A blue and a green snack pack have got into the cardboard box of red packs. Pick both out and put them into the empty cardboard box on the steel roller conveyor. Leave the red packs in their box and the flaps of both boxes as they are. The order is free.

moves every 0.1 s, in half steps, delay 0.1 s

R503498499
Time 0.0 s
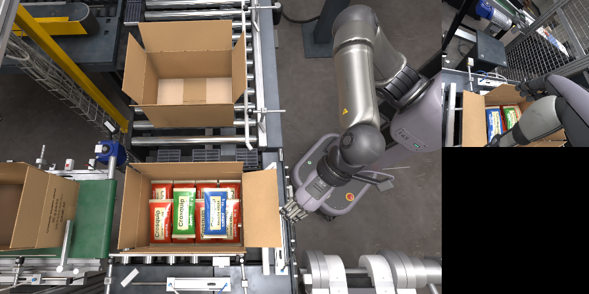C572 R541657265500600500429500430080t513490603i518589604m503590605r489590602e570624356

Rt500499500i500502500
Rt500493497i500508496m500505498r500502499
Rt499486493i500515491m500512493r500508496
Rt500483489i500518487m500516489r500515490
Rt499486489i500515489m500516488r500516489
Rt500491491i500511490
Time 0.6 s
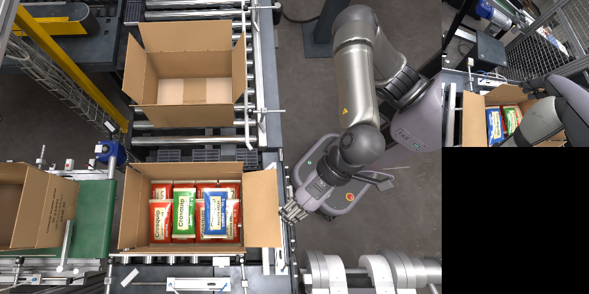C572 R541657265500600500428500430080t512475596i518603597m503602597r489600596e570624356

Ri500505495r500508493
Rt501498498m500502498
hold
R504502497
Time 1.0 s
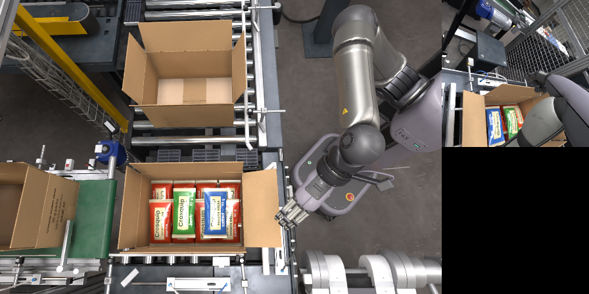C572 R541657265500600500428500430080t512469589i518610590m503610591r489610588e570624356

R501516494502502496500
R494542488504506491500e502498481
R486574482508510484500e504496469
R478604481508516477500e506496454
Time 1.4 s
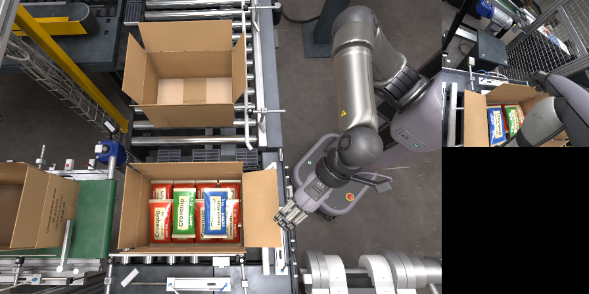C572 R540661264503600501427503431080t513469589i518610590m503610591r489611587e570624353

R467628485508526473500e506498441
R454644494507534475500e507500433
R440650505504544478500e512502424
R424644520503550484500e514506418
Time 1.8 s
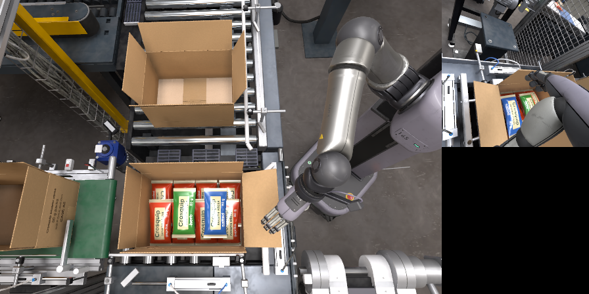C572 R535682262518598505420518443080t513469589i518610590m503610591r489611587e571624343

R408630536499556493500e517508417
R394606547496558505500e521512419
R385576556492558516500e523514423
R383544560491554524500e525514428
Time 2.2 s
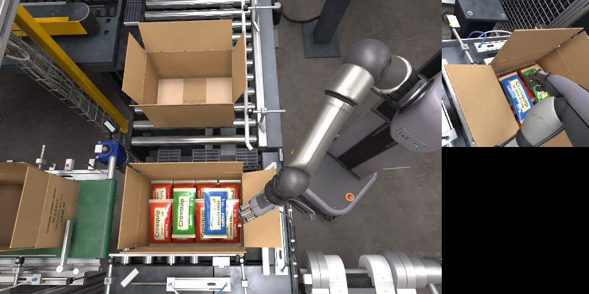C572 R519704268523597497407522470080t513469589i518610590m503610591r489611587e574626329

R389516558490546531500e524514434
R401494551489538532500e524512445
R421484540492530531500e521512455
R442480528493520523500e516510466
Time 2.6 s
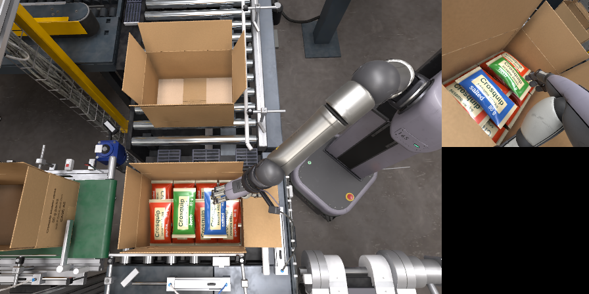C572 R500707276506599488400506495080t513469589i518610590m503610591r489611587e577628320

R466484515497512516500e510506478
Re506504487
R496496503
hold
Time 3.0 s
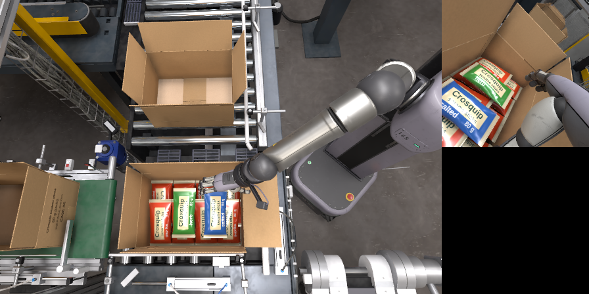C572 R494705279497599485400497502080t513469589i518610590m503610591r489611587e578629317

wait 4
R505496498
R507494499
hold
R504496500
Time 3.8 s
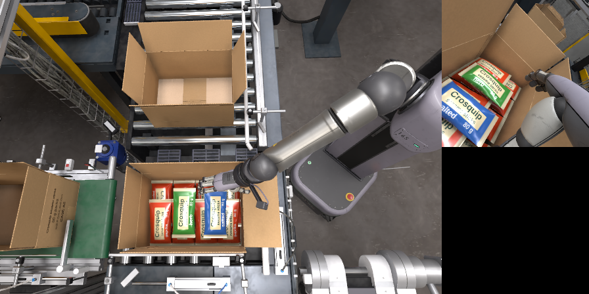C572 R494705279496599486400497502080t513469589i518610590m503610591r489611587e579629317

hold
hold
R494526495t500505505i500493506m500494506r500493506
R484556488t500511509i500488509m500488509r500488510
R473588483t500511508i500488509m500488509
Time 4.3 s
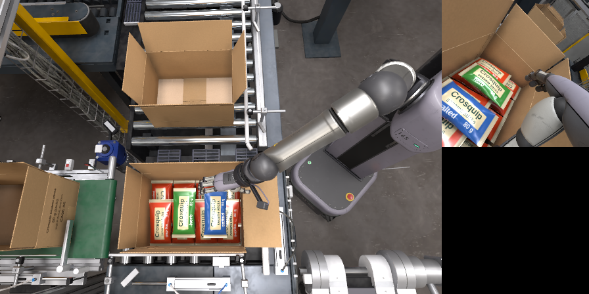C572 R494707279496599486400497502080t513471591i518607592m503608594r489608590e577631316

R466604479500502500500t500508506i500488508m500488508r500489508
R467610480t500505503i500495503m500495503r500495503
R471608482t500503502i500495503m500496503r500495503
R477600487t500504502i500498501m500498501
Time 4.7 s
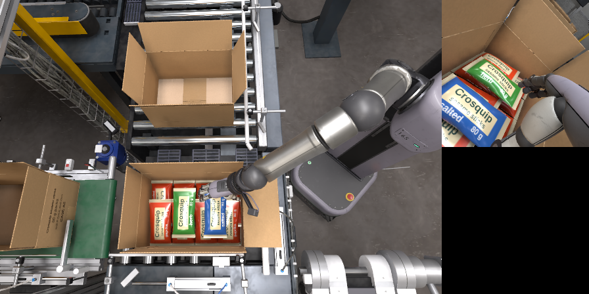C572 R488724275497599486400497503080t513481599i518595601m503595602r489596599e570645311

R486592491t500505502i500493503m500496501
R494580495t500496497i500499500m500499500
R499570497t500502501
R503558499t500501500i500503499
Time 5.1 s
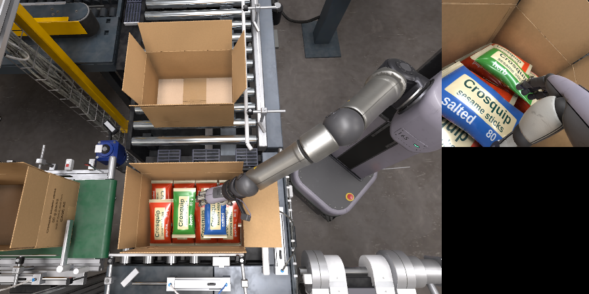C572 R485739274497599486400497503080t513483600i518591603m503593603r489594600e567657308

R503546499
R503528499
hold
hold
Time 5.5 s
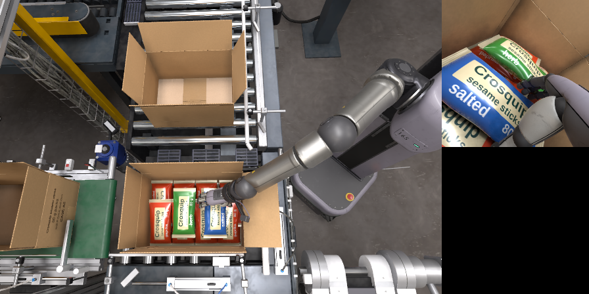C572 R485746274497599486400497503080t513486601i518593602m503593603r489594600e566661307

hold
hold
Rt500506503i500491503m500492502r500491502
Rt500510503i500488503m500489502r500488502
Rt500510503i500489503m500489502
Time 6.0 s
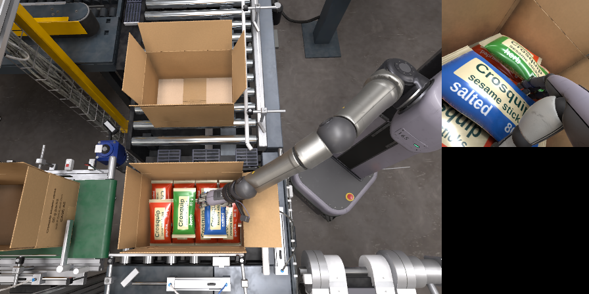C572 R485747274496599486400497503080t513488602i518589604m503590604r489590601e566662307

Rt500508502i500492501m500489501r500488500
Ri500487500m500487500r500488500
Ri500488500m500488500r500488500
Ri500489500m500490500r500495500
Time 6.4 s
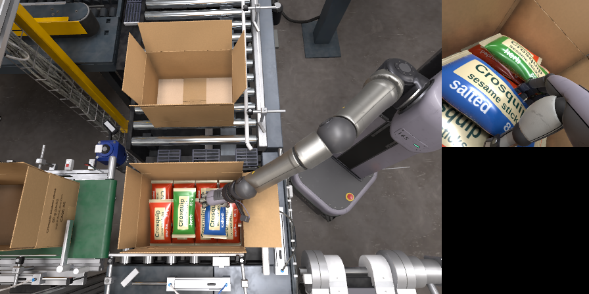C572 R485747274496599486400497503065t513497605i517575605m503575605r489575602e566662307

Rt499510500i500495500m500495500r500495500
Rt499511500i500496500m500496500r500496500
Rt499510500
Rt500506500i500499500m500499500r500497500
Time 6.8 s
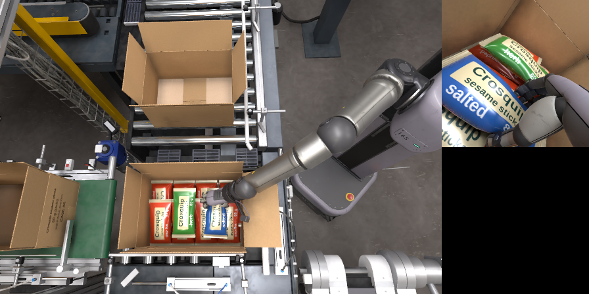C572 R485747274496599486400497503051t513504605i517569605m503568605r490569602e566662307

Rt500502500i500496500m500497500r500493500
Rt501507500i500493500m500496500r500492500
Rt501510499i500491499m500495499
Rt500511499i500492499m500495499r500495500
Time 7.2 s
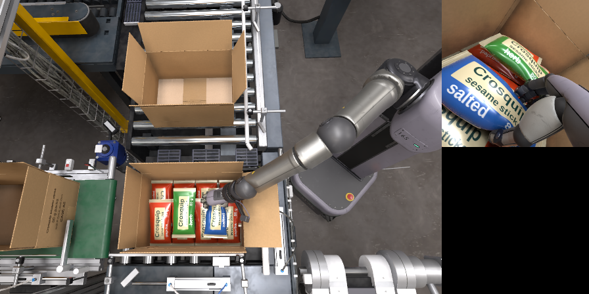C572 R485747274496599486400497503044t513507605i517565605m503564605r489563602e566662307

Rt500511499i500492499m500495499r500495500
R504488502t500506500m500495500r500494500
R504470502r500494500
R504448502t500502500i500496500m500497500r500494500
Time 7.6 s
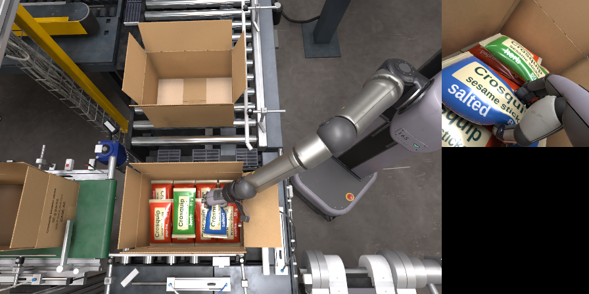C572 R485746274496599486400497503031t513515604i517559605m503559605r489557602e566660307

R503430499m500497500
R503422499t500501500r500496500
R502422501i500497500
R502436501r500497500
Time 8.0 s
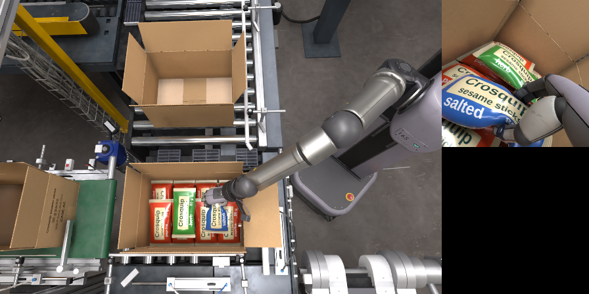C572 R485736274496599486400497503030t513514605i517558605m503556605r489552603e568652309

R504460502i500497500
Rm500499501
hold
R503496499m500498500r500499499
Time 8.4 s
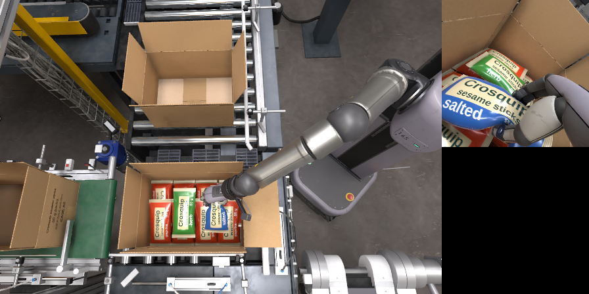C572 R485729274496599486400497503030t513513605i517557606m503555605r489550603e568649310

Rt500503500i500497500r500498499
hold
Ri500497499
R503490499t500504500i500496499m500498500r500499500e498492504
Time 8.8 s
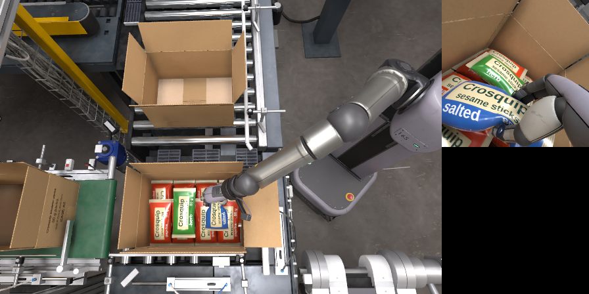C572 R485729274496599486400497503029t513513605i517556606m503554605r489549602e568649310

R503474499e498476504
R503454499e498458504
R504438500r500499500e501444503
R504432500m500499500r500498500e501440503
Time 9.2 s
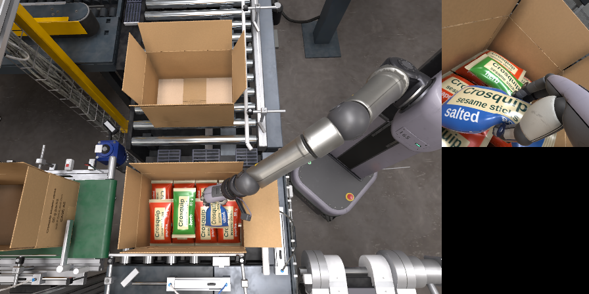C572 R485725274496599486400497503027t512514605i518555606m503553605r489548602e568644310

R504436500t500504500i500497500e501442503
R502442501m500499500e499446502
R502454501i500496500m500498500e498452499
Rt501504499i500495499r500499500e499468497
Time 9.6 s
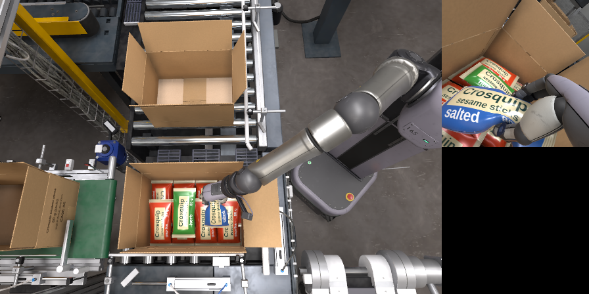C572 R485715274496599486400497503026t512515605i518555606m503552605r489546602e568635311

Rt501505499m500497500r500498500
hold
Ri500496499
hold
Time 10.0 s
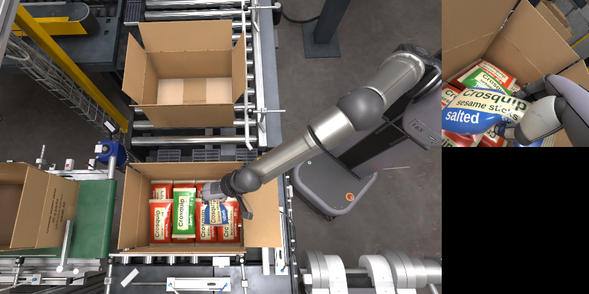C572 R485713274496599486400497503022t512516604i518553606m503550606r489545602e568633310

hold
hold
hold
hold
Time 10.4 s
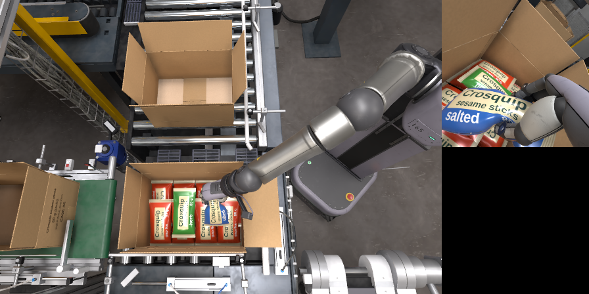C572 R485713274496599486400497503022t512517604i518553606m503549606r489545602e568633310

R506464501
R510430502
R514392504
R516370508
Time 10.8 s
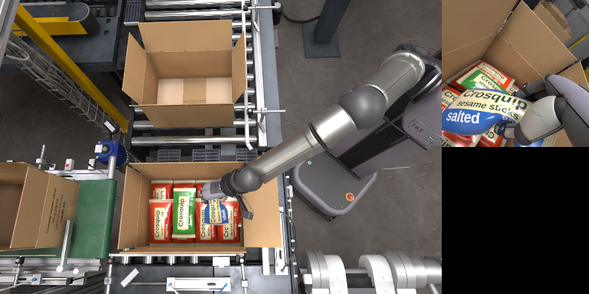C572 R486707274496599486400497503021t512517604i518553606m503549606r489545602e570627312

R515358509
R515354516501502498500
R515354529499506497500
R513360548500512496500
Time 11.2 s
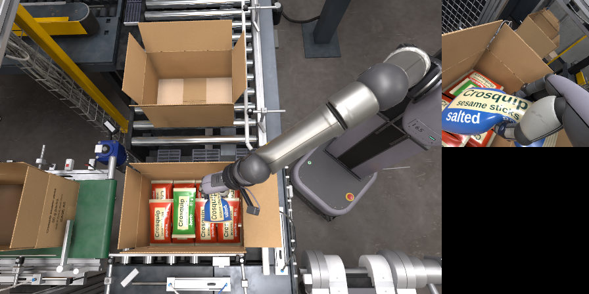C572 R488685276496599486400497503021t512517604i518553606m503549606r489545602e575615318

R509376575499518493500
R504398599500524491500
R500426622499530488500
R496452635499536488500
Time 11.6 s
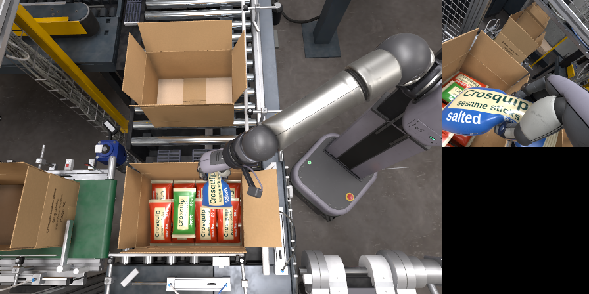C572 R488665288499599486401501514021t512517604i518553606m503549606r489544602e579606327

R494474643499538488500
R493488645500540487500
R493494647500540487500
R492496649500540487500e486494553
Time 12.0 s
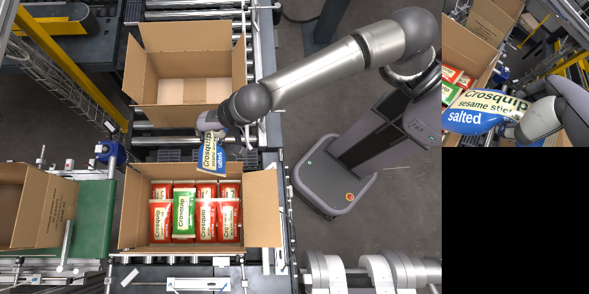C572 R487661312503599484407508535021t512517604i518553606m503549606r489544602e579603335

R492498649502540487500e483498554
R492498649502540487500e480504552
R492498649502540487500
R492498649500540487500
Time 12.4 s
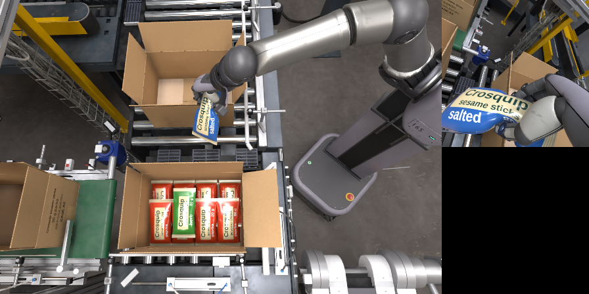C572 R485661337506598483418515555021t512517604i518553606m503549606r489545602e576603344

R493498647499540488500
R493502647499540488500
R491512646501538489500
R490526643502538487500
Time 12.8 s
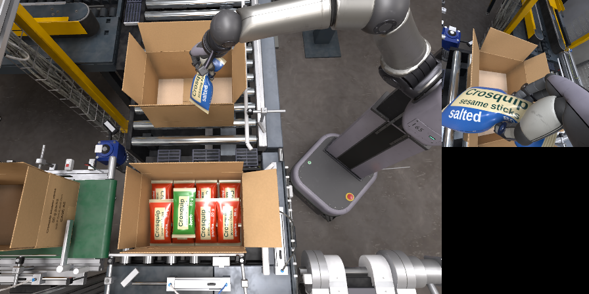C572 R483661361509598481434521572021t512517604i518553606m503549606r489544602e571607352

R490550633501534489500
R491576617501532489500
R494602592500524491500
R494620568501518494500
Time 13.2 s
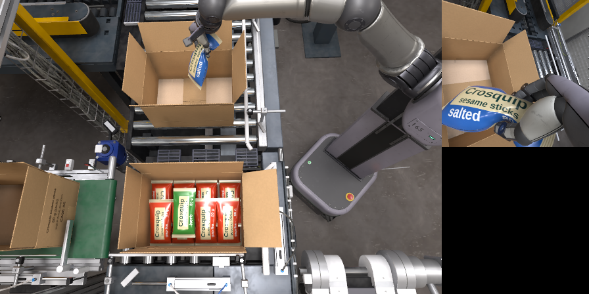C572 R481670382512597479450525583021t512517604i518553606m503549606r489545602e562616360

R496634542501512498500
R496640522
R498644510
R497646505
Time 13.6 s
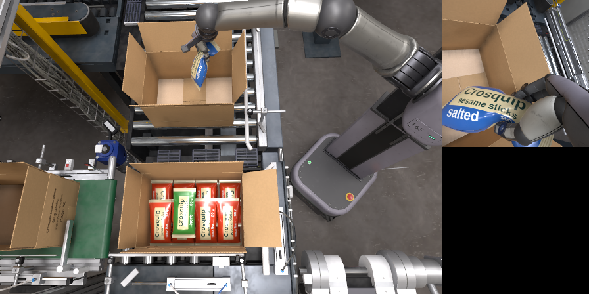C572 R480692390512597478456525586021t512517604i518553606m503549606r489545602e557626362

R496646503
R497646501
R497644501
R499642502
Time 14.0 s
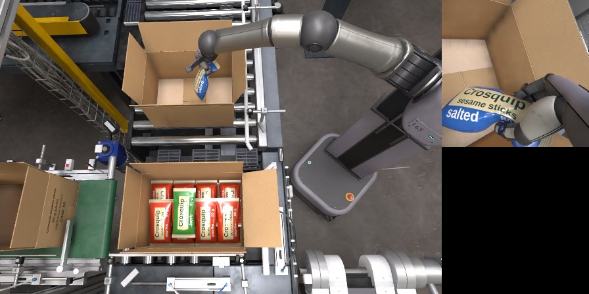C572 R479717390513597478456525586021t512517604i518553606m503549606r489545602e551639362

R503632504
R506620505
R513604506
R516588508
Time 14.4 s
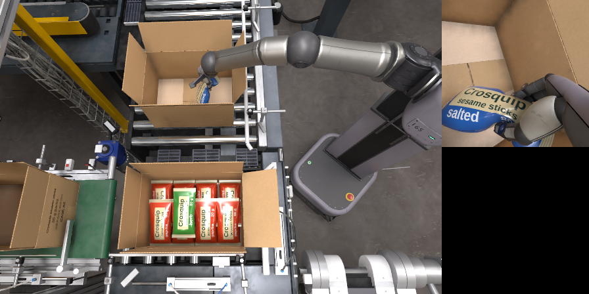C572 R479739391513597478456525586021t512517604i518553606m503549606r489545602e548655362

R524566509
R530546507
R524524505
R516510503
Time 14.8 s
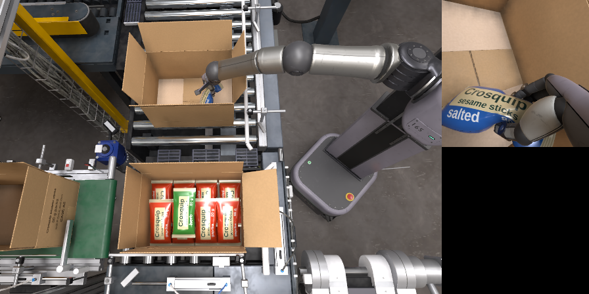C572 R483751392512597478456525586021t512517604i518553606m503549606r489545602e548659363

hold
hold
hold
hold
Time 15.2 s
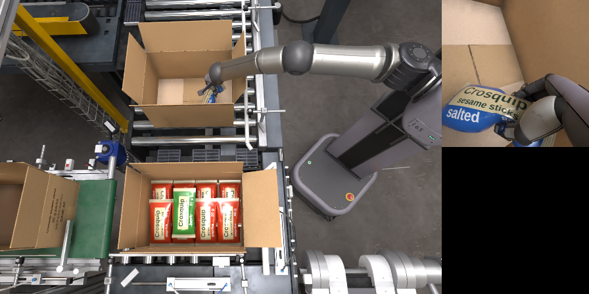C572 R484751393512597478456525586021t512517604i518553606m503549606r489545602e548659363

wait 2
Rt500499500i500503500m500506500r500507502
Rt500491501i500515501m500517501r499519502
Rt500485500i500523499m500521500r500529500
Rt500485500i500521499m500522500r501523499
